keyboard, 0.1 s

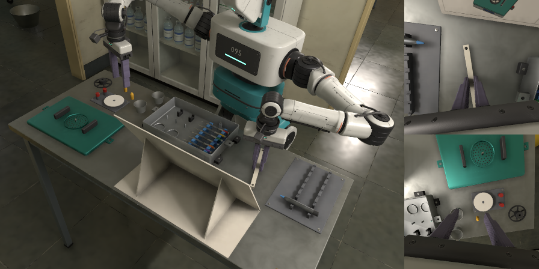R -270 729 1129, 0 100 0, -63 0 77, 70. L 234 850 816, 0 100 0, -95 0 31, 13. Base. Camera 1714, 3 66 75, 100 -5 0

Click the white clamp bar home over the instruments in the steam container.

L> r10 x12
